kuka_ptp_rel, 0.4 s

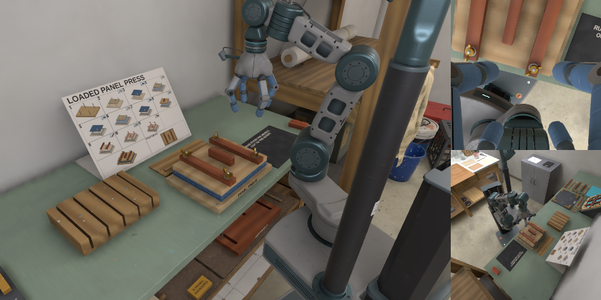R joints 13 -44 -23 98 1 105 132, 394 63 279, 0 0 -100, -21 -98 0, 84, tips 0 -51 158, 51 0 158, 0 51 158, -52 0 158. Torso joints 545. Base. Camera -270 623 666, 69 -49 -54, -56 -82 2

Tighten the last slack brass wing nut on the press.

END
